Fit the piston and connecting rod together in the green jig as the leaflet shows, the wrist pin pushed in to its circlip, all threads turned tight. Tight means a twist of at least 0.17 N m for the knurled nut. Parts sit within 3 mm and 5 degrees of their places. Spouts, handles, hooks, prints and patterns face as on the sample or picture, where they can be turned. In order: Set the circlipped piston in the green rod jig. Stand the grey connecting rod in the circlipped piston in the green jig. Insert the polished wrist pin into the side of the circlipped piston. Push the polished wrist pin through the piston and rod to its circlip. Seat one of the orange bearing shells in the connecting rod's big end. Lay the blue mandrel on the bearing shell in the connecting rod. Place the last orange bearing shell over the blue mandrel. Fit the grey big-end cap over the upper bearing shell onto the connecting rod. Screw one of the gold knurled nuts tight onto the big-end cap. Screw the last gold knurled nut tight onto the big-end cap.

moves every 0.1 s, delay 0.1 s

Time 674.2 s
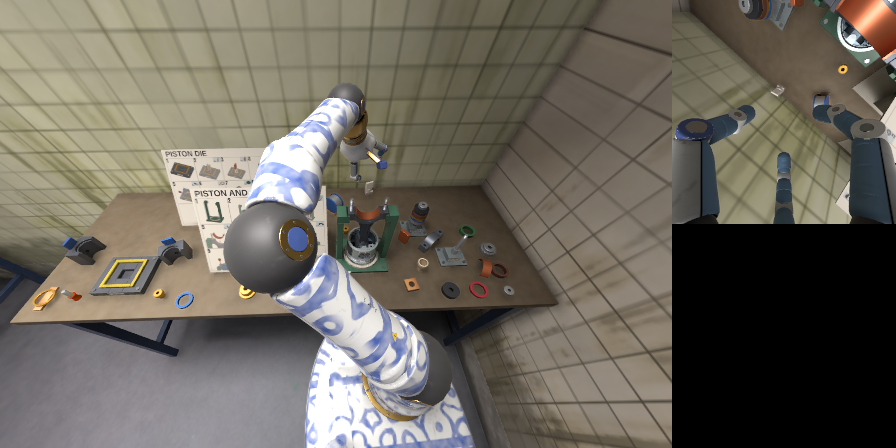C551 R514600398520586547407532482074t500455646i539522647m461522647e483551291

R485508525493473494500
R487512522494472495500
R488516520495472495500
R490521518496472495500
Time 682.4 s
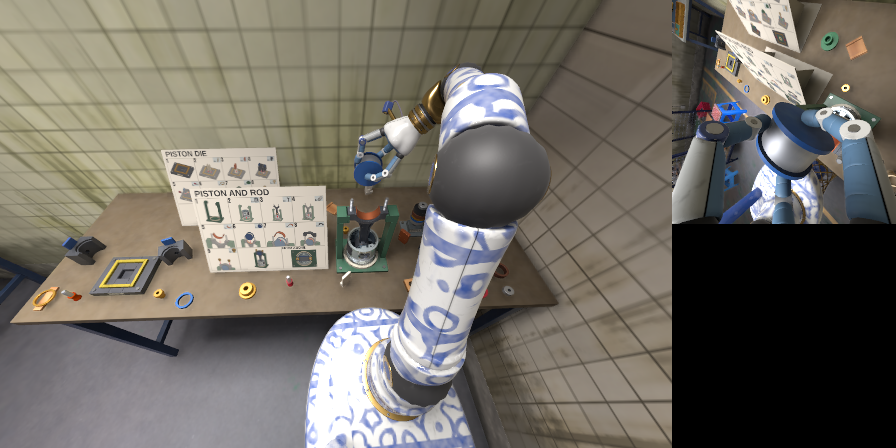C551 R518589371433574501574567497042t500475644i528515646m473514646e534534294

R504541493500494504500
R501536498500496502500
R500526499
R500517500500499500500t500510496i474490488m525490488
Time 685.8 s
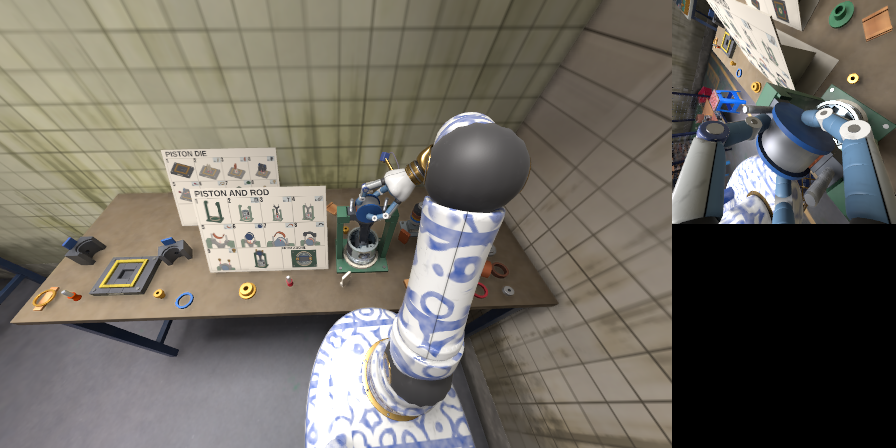C551 R519618367429570497570571505042t500475645i528515646m473515646e534538303

R500504500
R500505500t500509497
R501505500
hold
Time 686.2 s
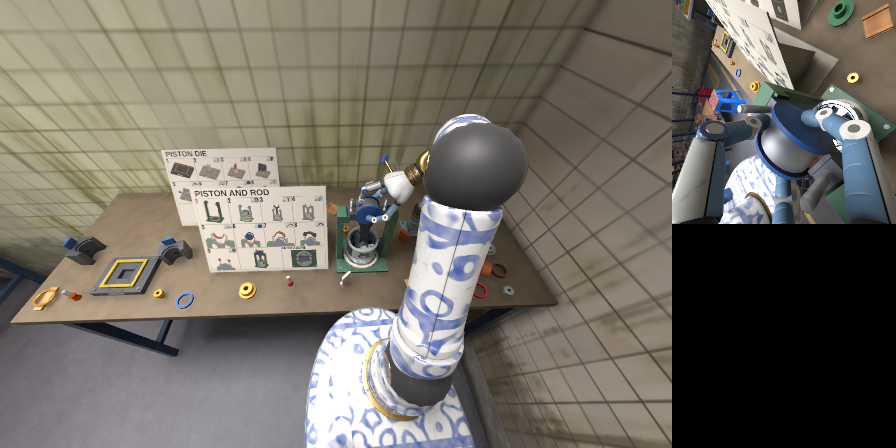C551 R519620367429570497570571505042t500474645i528514646m473514646e535538304

R500499500
hold
hold
hold
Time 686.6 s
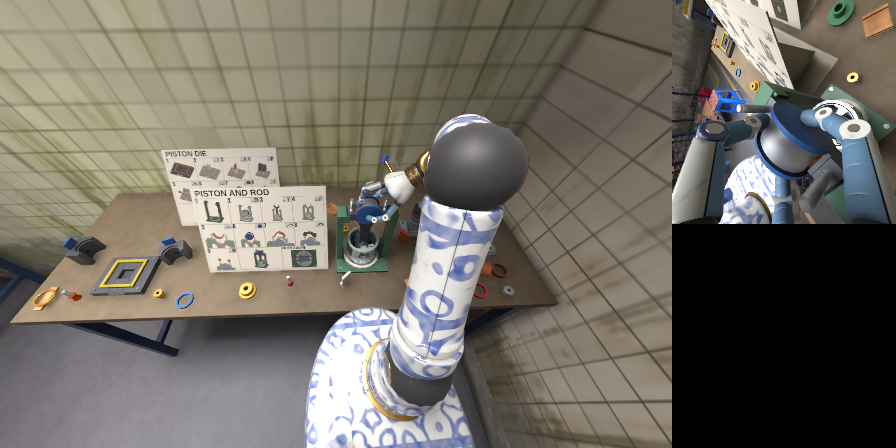C551 R519620367429570497570571505044t500473645i529514646m472513646e534538303

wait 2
R500500500t500507497i481493493m518493493
Rt500502499i494498498m506498498
Rt500499500i501500500m500501500
Rt500499500i501501500m499501500
Rt500498500i501501500m499501500
Rt500498500i501501500m499501500
Rt500492500i505504500m495504500
Rt500492501i505505501m494506501
Rt500493501m496504501
Rt500496501i500502501m499502501
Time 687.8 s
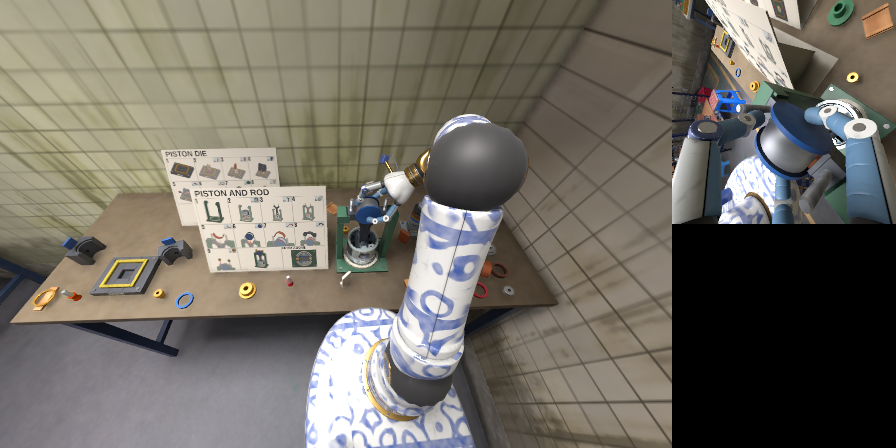C551 R519620367429571497570571505059t500464646i534518646m466518646e534538303

R500498500
R500491500i499500500m501500500
R500483500
R500478500t500498500
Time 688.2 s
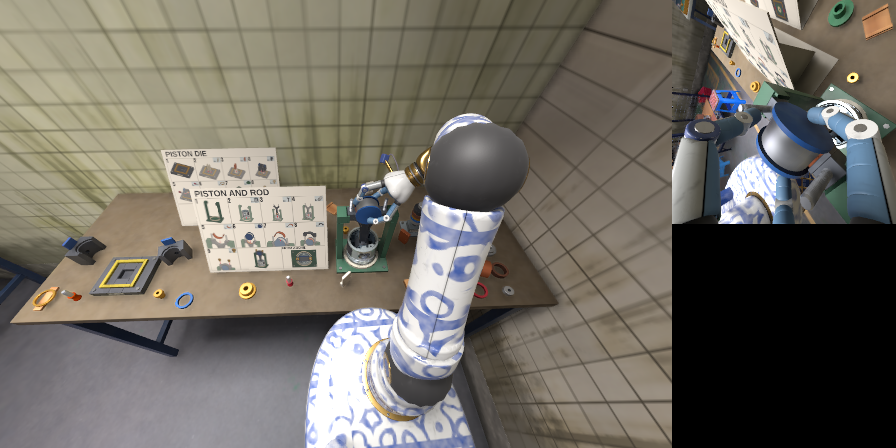C551 R519617367429571497570571505061t500462647i534519647m466519647e535537302

R500475500
R500473500t500499500
R500474500
R500478500
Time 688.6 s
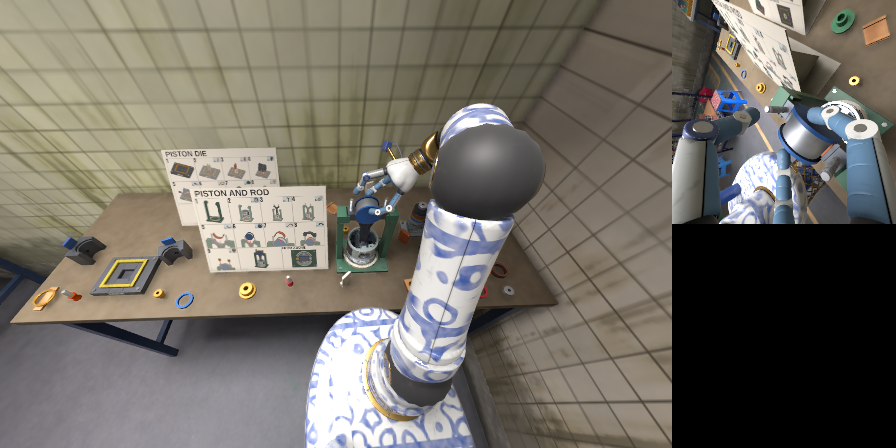C551 R519607367429571497571571505062t500461647i534519647m466519647e535536298

R500484500
R500492500
hold
hold
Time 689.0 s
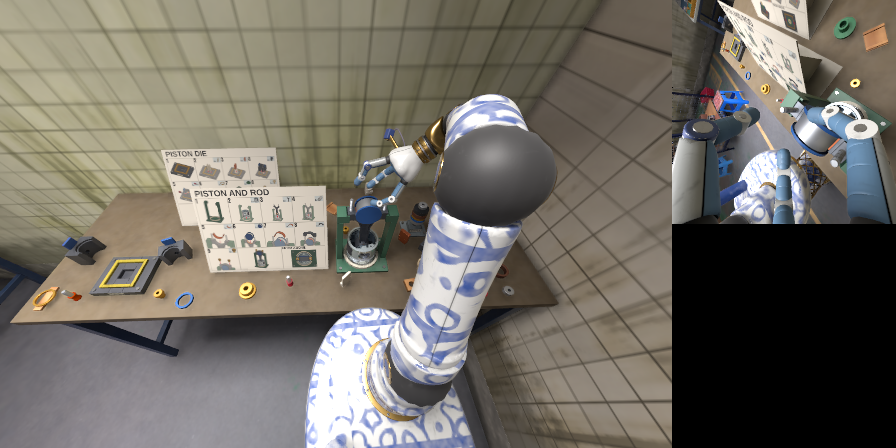C551 R519601367429571497570571505062t500461647i534519647m466519647e535535296

R500500500
Rm500501500
R506501499t500494500i505503500m495503500
R515503498500501499500t500489500i510506500m490506500
R528505497499502498500
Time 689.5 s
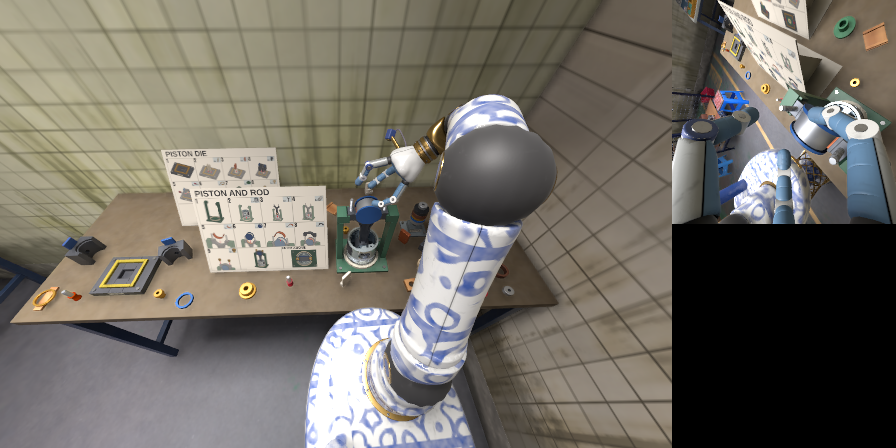C551 R522602367430571497571571505071t500456647i537521647m463522647e535535297

R540507495499503497500
R547509494499504497500
R551510493499504497500t500499500
R552510493499504497500
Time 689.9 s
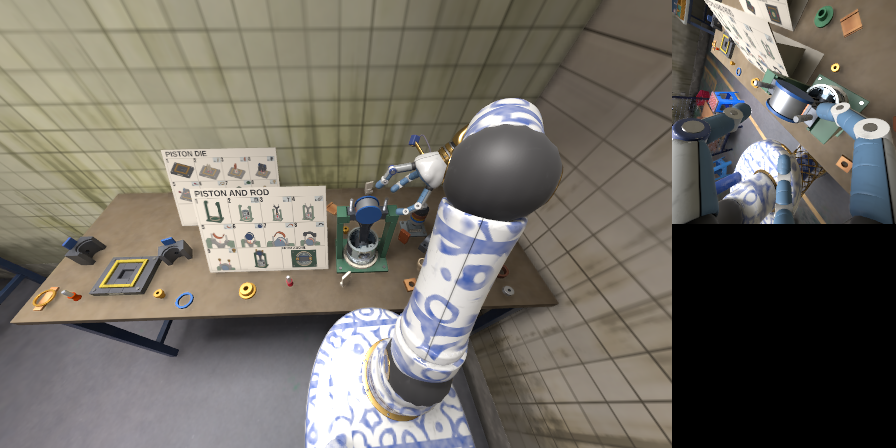C551 R541605365432574500574568500084t500450647i543525647m457525647e540537300

R552511493499504496500
R552511493499503496500
R552510493499503497500
R552510494499504497500
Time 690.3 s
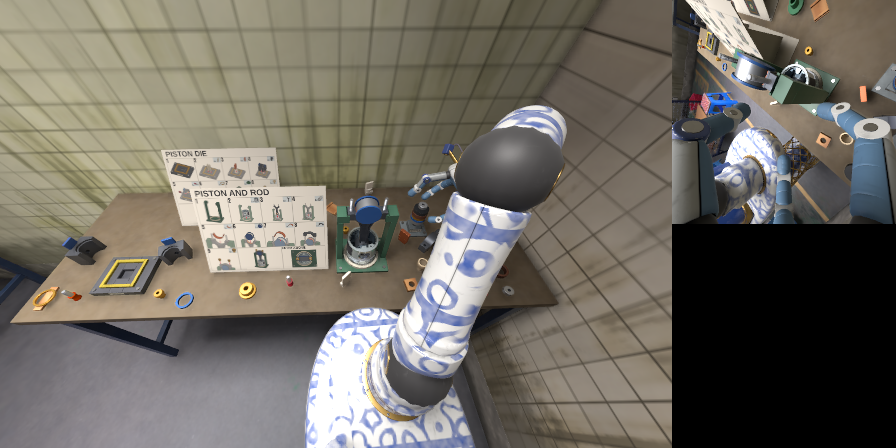C551 R563610362436577503576564495084t500450647i543525647m457525647e547541306

R552510494499505496500
R552511493500504496500e522516516
R551513493500504497500
R550518494499504497500
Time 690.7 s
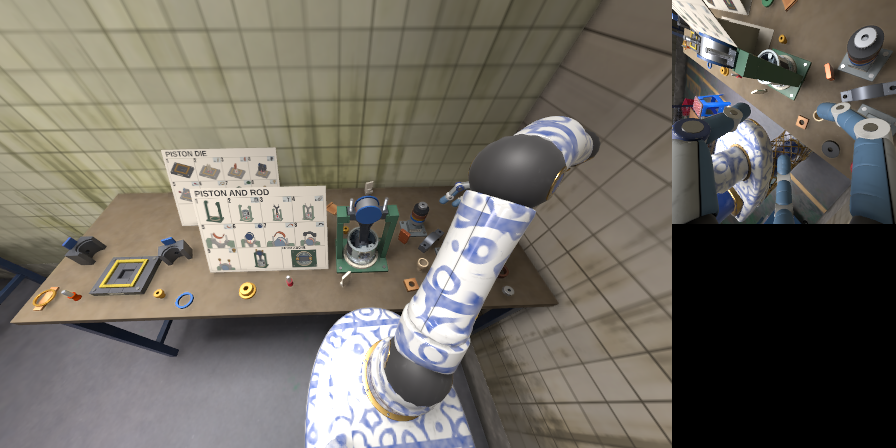C551 R586615360439579506579561490084t500450647i543525647m457525647e557548313

R548522494499505496500
R545527494500505496500
R542532494500505496500
R539536495500504496500
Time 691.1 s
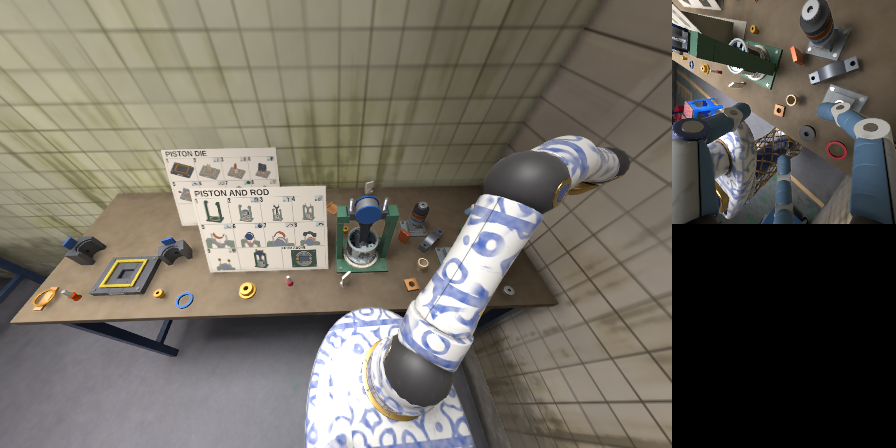C551 R606626357444582509580557484085t500450647i543525647m457525647e570557317

R536539496500504496500
R534541496500505497500
R533542496500505497500
R532542496500504496500
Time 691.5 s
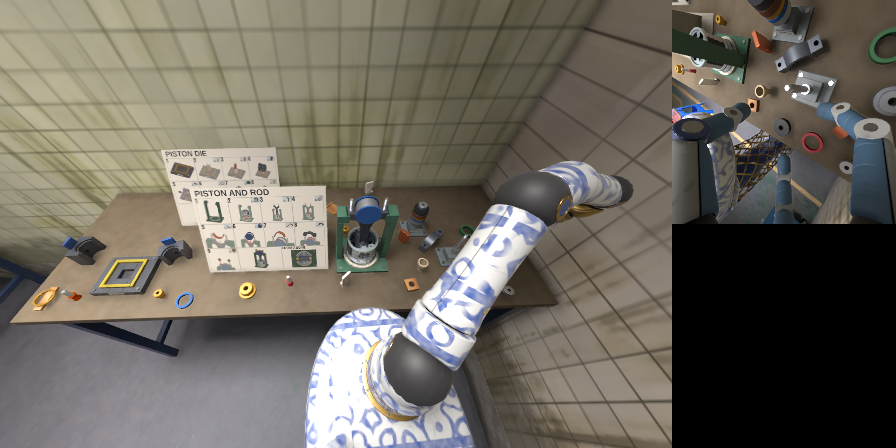C551 R621643356447584512581554478085t500450647i543525647m457525647e581569320

R531542496500504496500
R527539497500504497500
R521535498500504497500
R511528500
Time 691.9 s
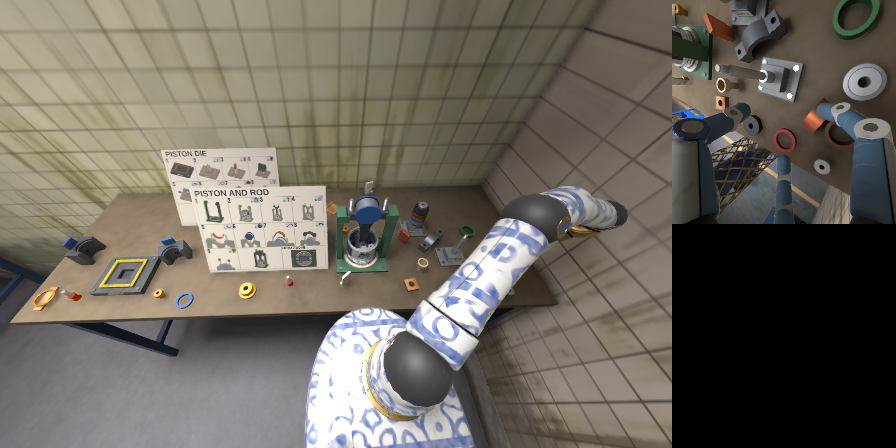C551 R632660354451586514582551474085t500450647i543525647m457525647e590581320

R503520501500502498500
R500512501
R499505501
hold
